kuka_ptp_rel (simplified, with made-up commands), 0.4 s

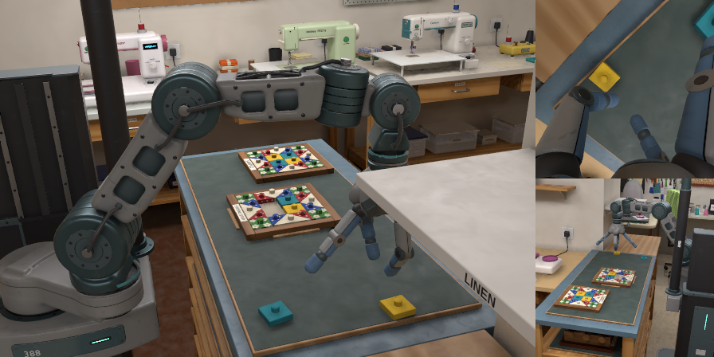R joints -48 -27 30 69 -1 81 -110, 291 557 77, 0 0 -100, -100 -9 0, 31, tips 0 -25 157, 124 0 138, 0 25 158, -124 0 138. Torso joints 499. Base. Camera 991 192 547, -89 23 -39, 26 96 -4

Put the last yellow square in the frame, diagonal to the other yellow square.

PTP_REL {A1 0.62, A2 4.25, A3 5.83, A4 -7.92, A5 -1.00, A6 2.35, A7 -4.32}
GRIP(31.4)
